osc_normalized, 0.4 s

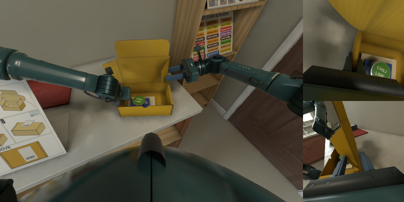R 549 -70 127, -5 98 -21, 100 5 0, 43. L 490 137 35, 53 1 -85, 4 -100 1, 9. Base. Head 0 50. Camera 106 0 472, 64 0 -77, 0 -100 0

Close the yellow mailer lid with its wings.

[0.033, 0.082, 0.001, 0.001, 0.000, -0.011, 0.81, 0.000, 0.000, 0.000, 0.000, 0.000, 0.000, 1.00, 0.000, 0.000, 0.000, 0.000, 0.000]
